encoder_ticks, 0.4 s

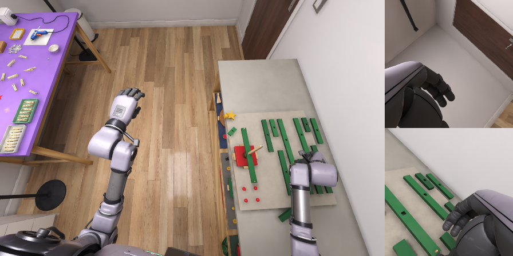R joints -5 25 101 -2 -69 63, 457 -467 144, 12 10 -99, 62 -79 0, 36, tips 15 22 124, 23 72 125, 5 72 125, -11 40 66, -27 38 59. L joints -14 8 135 0 -40 0, 478 295 345, 69 8 -72, -73 12 -67, 42, tips 15 -18 124, 23 -76 125, 5 -75 125, -13 -76 122, -34 -76 109. Torso joints 645. Base. Head 13 69. Camera 214 13 882, 35 8 -93, 23 -97 0
1996,2335,3196,2021,1266,2770,36,15,22,124,23,72,125,5,72,125,-11,40,66,-27,38,59,1887,2143,3581,2045,1589,2048,42,15,-18,124,23,-76,125,5,-75,125,-13,-76,122,-34,-76,109,645,0,0,2048,2200,2830

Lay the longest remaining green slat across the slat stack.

2238,2195,2815,1813,1323,2906,35,15,21,124,23,72,125,5,73,125,-11,40,66,-27,38,59,1887,2146,3580,2047,1589,2050,42,15,-18,124,23,-75,125,5,-75,125,-14,-76,122,-34,-76,109,645,0,0,2048,2200,2830
